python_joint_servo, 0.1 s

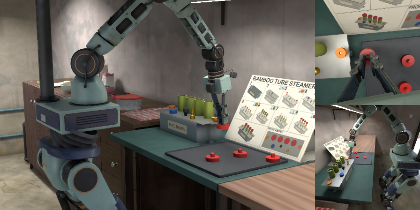R joints 35 39 27 104 -24 30 -4, 563 -112 897, 21 3 -98, 14 -99 0, 14. Torso joints 373. Base. Camera -650 -1540 1283, 53 83 -17, 84 -54 -1
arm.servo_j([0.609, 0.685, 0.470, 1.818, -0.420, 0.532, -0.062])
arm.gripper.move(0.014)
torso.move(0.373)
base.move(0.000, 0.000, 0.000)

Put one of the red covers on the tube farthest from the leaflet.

arm.servo_j([0.601, 0.605, 0.526, 1.804, -0.383, 0.629, -0.039])
arm.gripper.move(0.009)
